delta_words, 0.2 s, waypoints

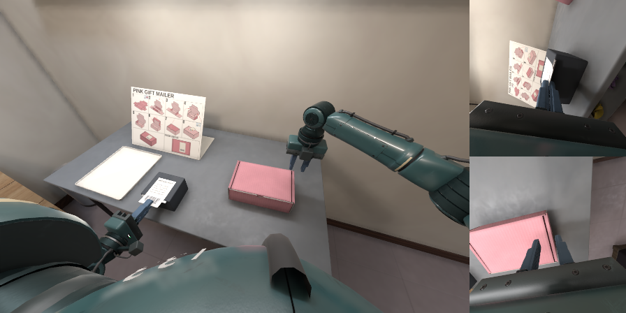R 226 421 382, 0 100 0, 97 0 -25, 30. L -291 484 269, 28 15 95, -4 99 -15, 0. Base. Head 14 44. Camera 564, 0 69 72, 100 0 0

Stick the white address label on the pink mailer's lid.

R right 0 L up 10 near 1 tipaway 0 B500500500 E499500
